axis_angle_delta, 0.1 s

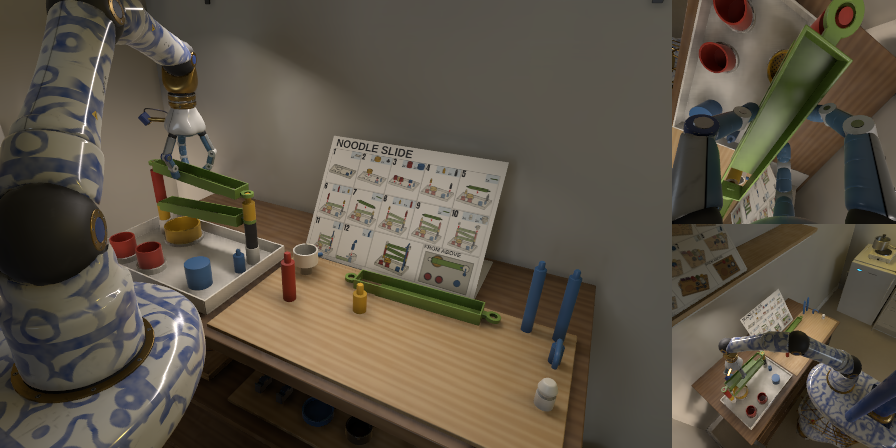R 545 325 205, 0 7 -100, 100 0 0, 57, tips 0 -40 147, 30 17 146, -30 17 146. Base. Camera -151 -484 554, 78 45 -44, 50 -87 0

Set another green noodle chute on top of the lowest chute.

position: -0.1 -0.1 -0.1; gripper: 4.2; thumb: 0.0 1.2 -0.3; index: -0.3 -0.8 -0.2; middle: 0.2 -0.8 -0.1
base: 0.0 0.0 0.0
